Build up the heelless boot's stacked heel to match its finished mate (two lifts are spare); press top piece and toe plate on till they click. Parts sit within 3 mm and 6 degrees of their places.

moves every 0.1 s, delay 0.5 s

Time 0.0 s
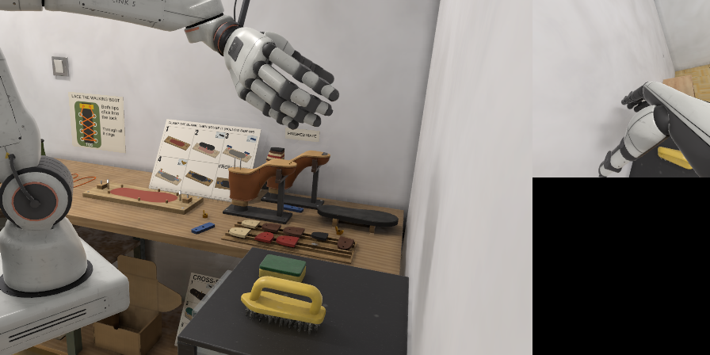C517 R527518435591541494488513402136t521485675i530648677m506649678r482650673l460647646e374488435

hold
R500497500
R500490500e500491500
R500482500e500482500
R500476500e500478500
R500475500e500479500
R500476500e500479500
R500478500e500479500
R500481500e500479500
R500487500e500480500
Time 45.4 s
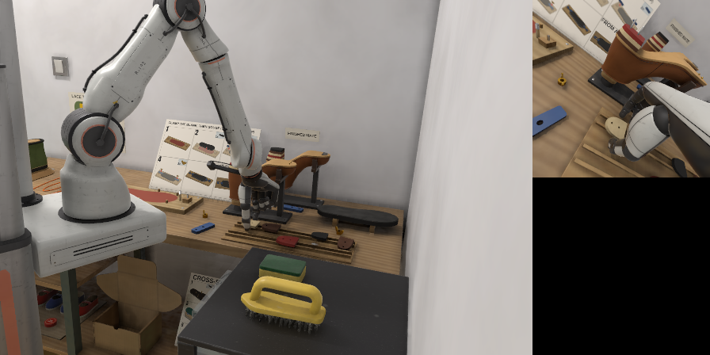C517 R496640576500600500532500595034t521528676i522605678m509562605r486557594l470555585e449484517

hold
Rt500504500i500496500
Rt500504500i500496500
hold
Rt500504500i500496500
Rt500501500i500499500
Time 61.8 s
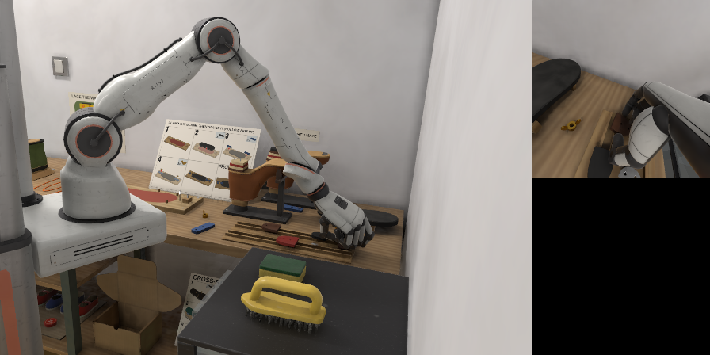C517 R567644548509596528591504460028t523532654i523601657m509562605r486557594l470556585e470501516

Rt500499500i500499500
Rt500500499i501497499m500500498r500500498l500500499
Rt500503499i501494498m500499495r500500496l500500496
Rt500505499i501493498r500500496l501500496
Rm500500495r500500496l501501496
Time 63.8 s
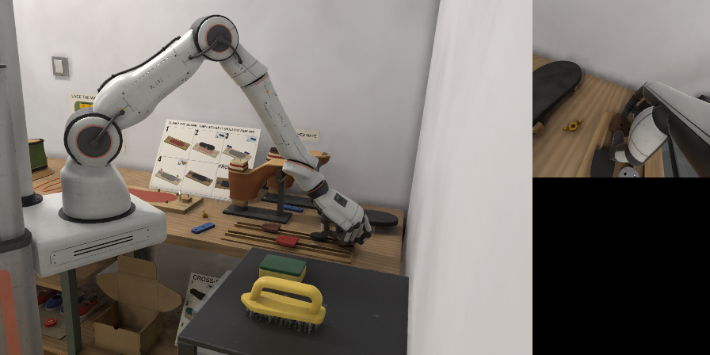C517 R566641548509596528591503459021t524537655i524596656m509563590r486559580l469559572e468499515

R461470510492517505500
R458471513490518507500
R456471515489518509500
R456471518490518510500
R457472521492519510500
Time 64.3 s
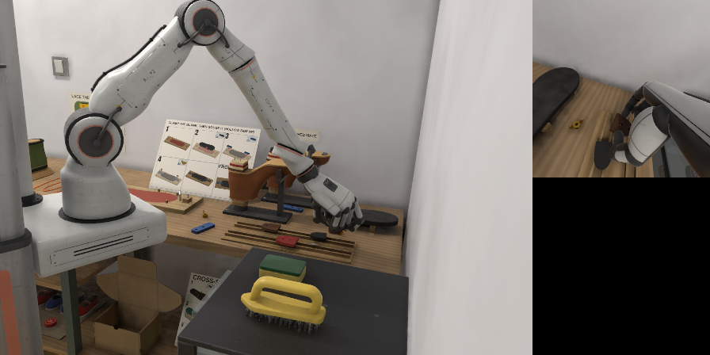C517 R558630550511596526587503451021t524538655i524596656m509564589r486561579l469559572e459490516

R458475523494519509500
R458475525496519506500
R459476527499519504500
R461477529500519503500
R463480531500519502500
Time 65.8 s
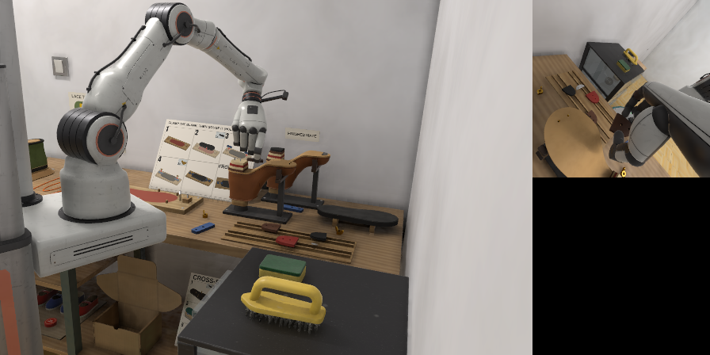C517 R496592591500600500498500400021t524538655i524596656m509564588r486561579l469559572e438493542

R496501512
R499500504501500500500
R500499500
hold
R500499499501500500500
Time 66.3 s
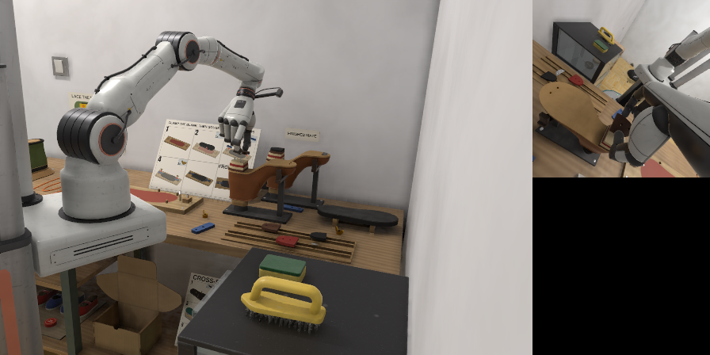C517 R483592613499600500470500405021t524538655i524596656m509564588r486561579l469559572e441512557

hold
hold
Rt501507497i500496500
hold
R501499497
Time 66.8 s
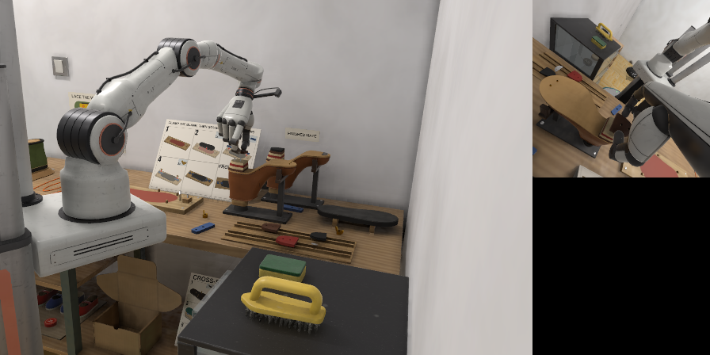C517 R483592616499600500470500405021t524538655i524596656m509564588r486561579l469559572e441513558

hold
hold
hold
R500500498501500498500
R500502497502500497500
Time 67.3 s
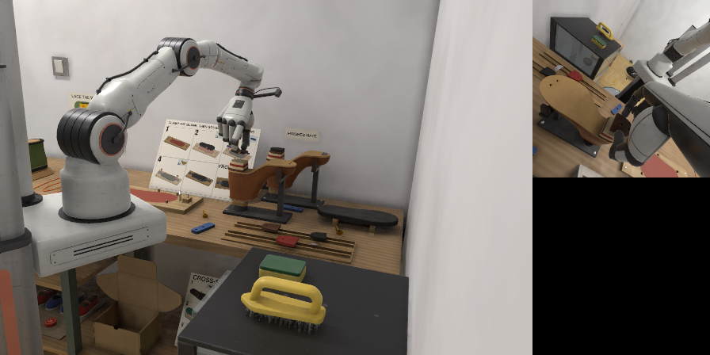C517 R483592616499600501470501405021t524538655i524597657m509564588r486561579l469559572e441512558

R499503496503500496500
R499504497503501495500
R499504498503501495500
R499505498502500497500
R499506498502500498500
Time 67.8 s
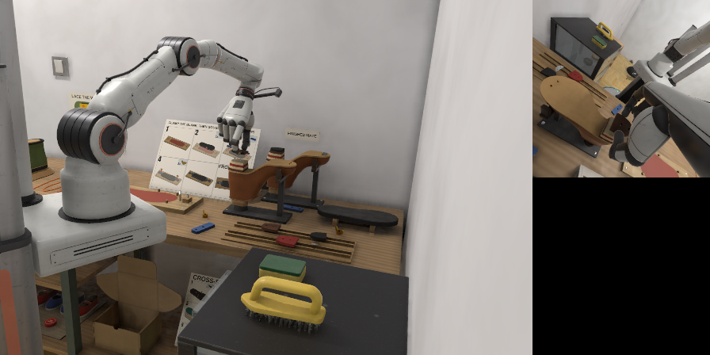C517 R483593615501600502470502405021t524538654i524597657m509564588r486561579l469559572e440510557

R500507498
R500506498500500500500
R500506499
hold
hold
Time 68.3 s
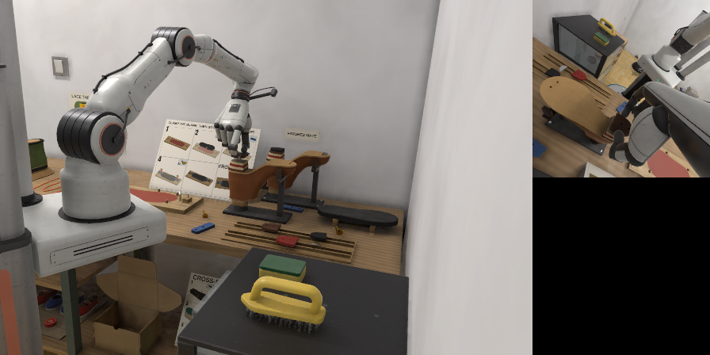C517 R483596615509599506470508405021t524538654i524597657m509564588r486561579l469559572e437505554

R500499498
hold
Rt501504498i501496498
Rt500502499i500499499
Rt500499500i500501500
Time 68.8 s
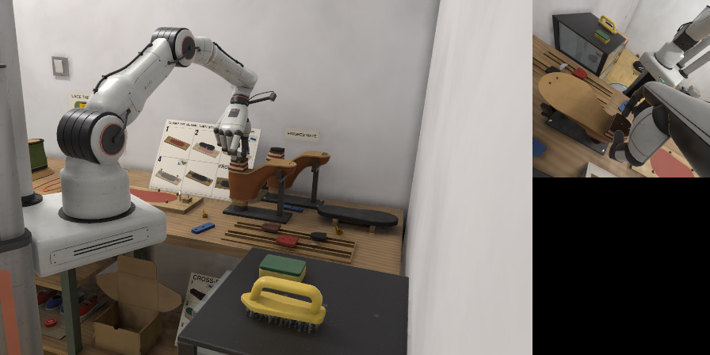C517 R483599615509599506470509405021t524538654i524597657m509564588r486561579l469559572e438506555

Rt500499500
Rt500498500i500502500
Rt500497500i500503500
Rt499496500i499504500m500499502r500499501l500499501
Ri499502500m500499508r500498506l501498505
Rt500497500m500497511r500498505l501496506
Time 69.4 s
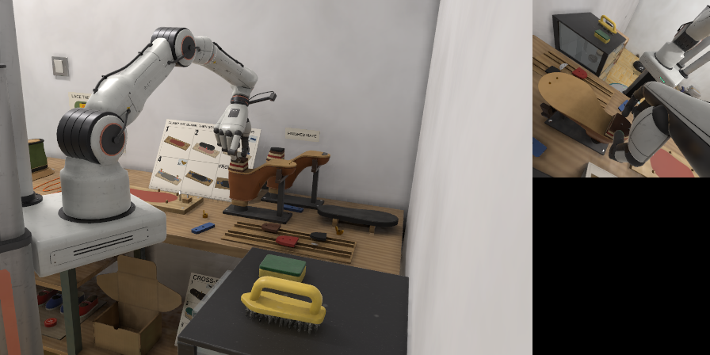C517 R483600615509599506470509405022t524538654i524598657m509564588r486561579l469559572e438506555

Rm500498511r500498509l501498508
Rt500499500i500500499m500500508r500499506l500499504
Rm500501506r500500505
Rr500500503l501500502
Rr500500503
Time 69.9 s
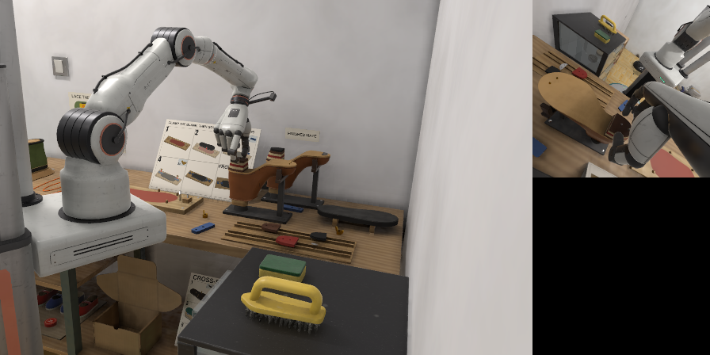C517 R483600615509599506470509405028t523533654i523602657m509563593r486559583l469558575e438506555

Rl501500502
Rr500499502l500500503
hold
Ri500500501
Rt500497505i499505507
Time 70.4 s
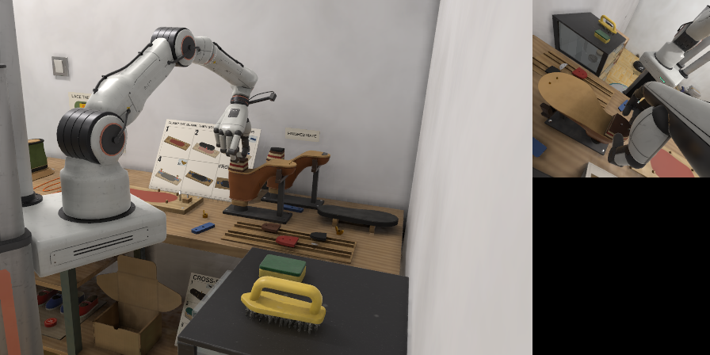C517 R483600615509599506470509405029t523532654i523602656m509562605r486558591l469556581e438506555

Rt500485517i497519519
Rt503467522i498536520
Rt502462516i500535512
Rt499468504i501526501
Rt496484498i501511498
Rt496493498
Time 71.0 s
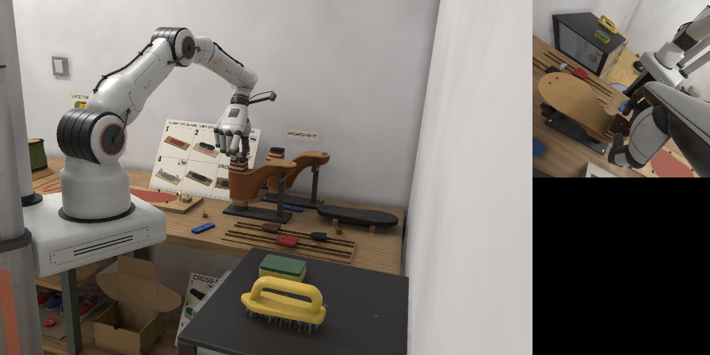C517 R483600615509599506470509405032t523530657i522605661m509562605r486557593l469556584e438506555

Rt498497499
hold
hold
hold
hold
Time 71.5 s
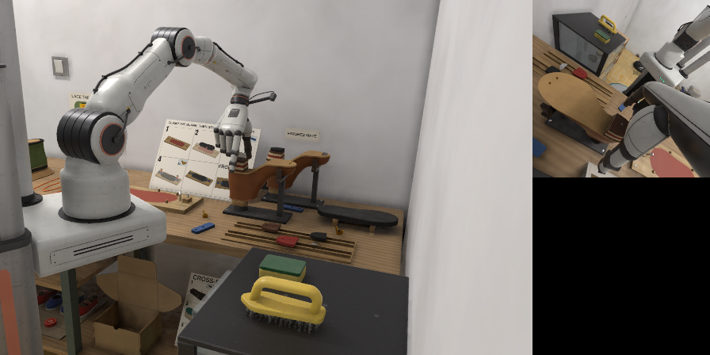C517 R483600615509599506470509405098t522486676i521648676m509562605r486557593l469556584e438506555

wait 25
R501499498t500504501i500497501
R503498496t500511502i500487502
R507496493t500516501i500482502
R511493488t500514501i500485501
R514491485t500511500i500488500
R518489481t500511500i500489500
R523488477t500511500i500489500
R526487474t500511500i500489500
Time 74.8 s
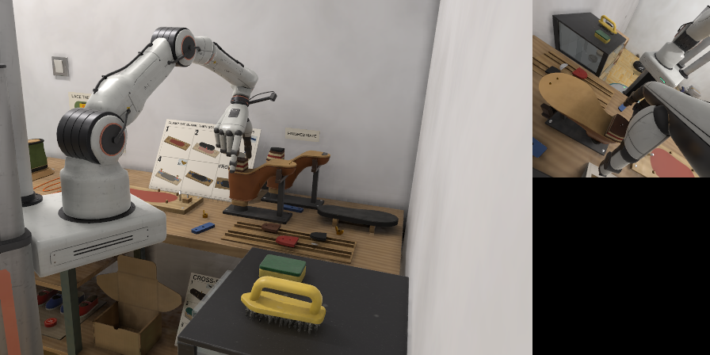C517 R484599614509599506470509405088t522491677i521640678m509562605r486557593l469556584e438506554

R527486473t500510500i500489500
R528486472t500509500i500488500
R529486471t500510500i500488500
R529488471t500510500i500495500
R529490471t500510500i500496500
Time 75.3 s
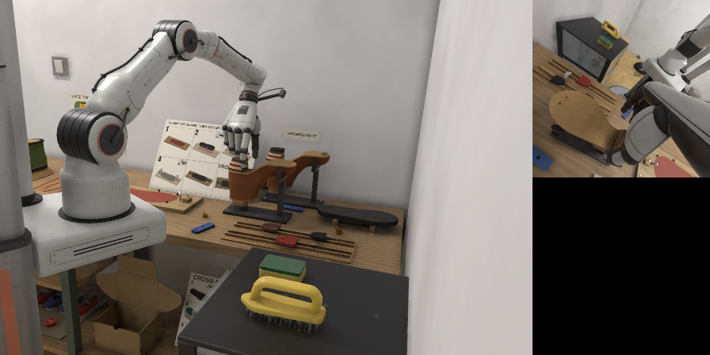C517 R494594605509599507470509405059t522511677i522619678m509562605r486557593l469556584e441500548

R528495471t500501499i500496499
R528499470t500503499i500491499m500500497r500501497l501500497
R528506471t500499500i499500500m500500501r500500501l501500500
R527512471t500505500i500498500m499500500r499500500
R525519473t500501500i500503500m500500502r500500502
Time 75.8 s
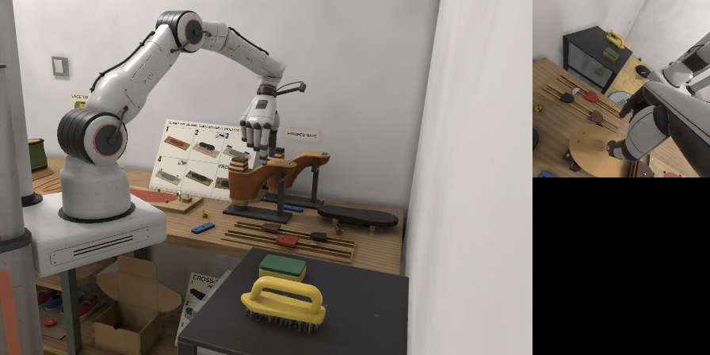C517 R509588589508599507470509405036t522526677i522604678m509562605r486557593l469556584e446496539

R524523475t500502500i500501500
R523526478
R522527480499500500500
R521530482498500501500
R520532484498500502500
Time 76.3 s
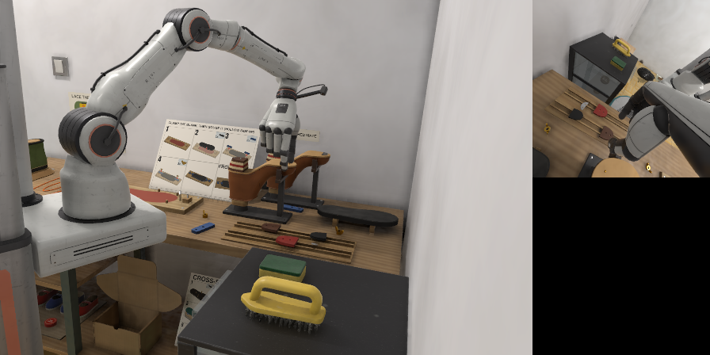C517 R525591574508599507470509405030t522530676i522600678m509562605r486557593l470556584e453496534

R520533487498500503500
R519533489498500503500
R517532492498499502500
R514529494499499501500
R511524496499500501500
